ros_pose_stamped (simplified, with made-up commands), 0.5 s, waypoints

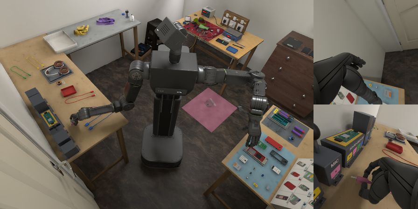R 203 -689 38, 29 -30 -91, -73 -68 -1, 1, tips 14 28 90, 18 46 92, 5 38 53, -9 36 47, -18 35 43. L 394 410 344, 0 0 -100, -100 0 0, 81, tips 13 10 103, 18 -89 104, 3 -90 105, -11 -90 102, -24 -88 86. Base. Camera 898 -75 1213, -62 -1 -79, -6 100 4
right_pose: {position: {x: 0.2035, y: -0.6886, z: 0.0380}, orientation: {x: 0.896, y: -0.389, z: 0.197, w: 0.082}}
right_gripper: {position: 0.0013}
right_thumb: {thumb_x: 0.0137, thumb_y: 0.0280, thumb_z: 0.0905}
right_index: {index_x: 0.0182, index_y: 0.0460, index_z: 0.0918}
right_middle: {middle_x: 0.0054, middle_y: 0.0378, middle_z: 0.0532}
right_ring: {ring_x: -0.0088, ring_y: 0.0363, ring_z: 0.0474}
right_little: {little_x: -0.0181, little_y: 0.0354, little_z: 0.0429}
left_pose: {position: {x: 0.3937, y: 0.4102, z: 0.3435}, orientation: {x: 0.706, y: -0.708, z: 0.000, w: 0.001}}
left_gripper: {position: 0.0806}
left_thumb: {thumb_x: 0.0126, thumb_y: 0.0104, thumb_z: 0.1033}
left_index: {index_x: 0.0178, index_y: -0.0890, index_z: 0.1043}
left_middle: {middle_x: 0.0034, middle_y: -0.0895, middle_z: 0.1052}
left_ring: {ring_x: -0.0106, ring_y: -0.0901, ring_z: 0.1021}
left_little: {little_x: -0.0237, little_y: -0.0879, little_z: 0.0857}
base: {forward: 0.0000, left: 0.0000, turn_left: 0.000}

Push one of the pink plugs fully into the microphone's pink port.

right_pose: {position: {x: 0.2282, y: -0.7108, z: 0.0248}, orientation: {x: 0.891, y: -0.402, z: 0.192, w: 0.086}}
right_gripper: {position: 0.0000}
right_thumb: {thumb_x: 0.0156, thumb_y: 0.0345, thumb_z: 0.0869}
right_index: {index_x: 0.0171, index_y: 0.0399, index_z: 0.0881}
right_middle: {middle_x: 0.0054, middle_y: 0.0378, middle_z: 0.0540}
right_ring: {ring_x: -0.0091, ring_y: 0.0364, ring_z: 0.0472}
right_little: {little_x: -0.0177, little_y: 0.0340, little_z: 0.0432}
left_pose: {position: {x: 0.3925, y: 0.4109, z: 0.3436}, orientation: {x: 0.706, y: -0.708, z: 0.000, w: 0.000}}
base: {forward: -0.0002, left: 0.0000, turn_left: 0.000}
